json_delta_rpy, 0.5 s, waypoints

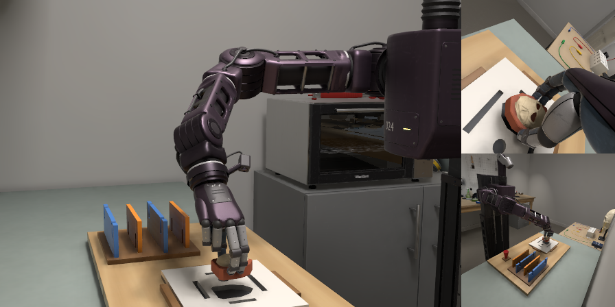R 469 137 81, -2 -1 -100, -15 99 0, 43, tips 13 10 105, 20 66 105, 6 66 105, -8 35 47, -18 35 43. Base. Camera 637 905 356, -21 -97 -14, -98 22 0

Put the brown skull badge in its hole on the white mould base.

{"arm": {"position": {"x": 2.8, "y": 7.5, "z": -15.2}, "rotation": {"roll": 0.5, "pitch": -0.5, "yaw": -1.4}, "grip": 0.35, "thumb": {"thumb_x": 0.9, "thumb_y": 21.9, "thumb_z": -4.1}, "index": {"index_x": -1.0, "index_y": -11.2, "index_z": -1.8}, "middle": {"middle_x": -0.4, "middle_y": -11.3, "middle_z": -2.9}, "ring": {"ring_x": -0.1, "ring_y": 0.1, "ring_z": -0.2}, "little": {"little_x": 0.2, "little_y": 0.0, "little_z": -0.1}}, "base": {"forward": 0.1, "left": -0.2, "turn_left": 0.0}}
